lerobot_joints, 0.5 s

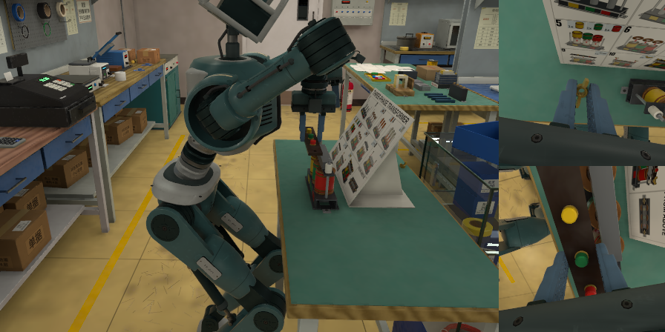R joints 128 27 -98 131 -58 77 -1, 255 -57 176, 0 0 -100, 99 15 0, 35. L joints 113 65 -83 133 109 -101 70, 324 232 204, 14 0 -99, 0 -100 0, 14. Torso joints 250. Base. Camera 279 -1149 525, -16 91 -37, 98 17 0
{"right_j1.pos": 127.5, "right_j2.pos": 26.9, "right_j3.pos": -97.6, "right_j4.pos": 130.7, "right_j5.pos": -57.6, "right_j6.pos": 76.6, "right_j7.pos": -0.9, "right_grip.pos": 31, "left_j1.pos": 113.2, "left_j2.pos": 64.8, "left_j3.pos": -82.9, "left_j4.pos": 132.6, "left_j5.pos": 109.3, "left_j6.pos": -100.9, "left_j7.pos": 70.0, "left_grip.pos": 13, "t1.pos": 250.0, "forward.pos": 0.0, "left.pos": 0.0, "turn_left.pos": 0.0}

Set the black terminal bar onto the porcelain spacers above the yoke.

{"right_j1.pos": 125.3, "right_j2.pos": 22.2, "right_j3.pos": -100.4, "right_j4.pos": 123.4, "right_j5.pos": -60.1, "right_j6.pos": 76.0, "right_j7.pos": -4.1, "right_grip.pos": 22, "left_j1.pos": 113.3, "left_j2.pos": 64.7, "left_j3.pos": -82.8, "left_j4.pos": 132.5, "left_j5.pos": 109.4, "left_j6.pos": -101.0, "left_j7.pos": 70.0, "left_grip.pos": 7, "t1.pos": 249.5, "forward.pos": 0.0, "left.pos": 0.0, "turn_left.pos": 0.0}
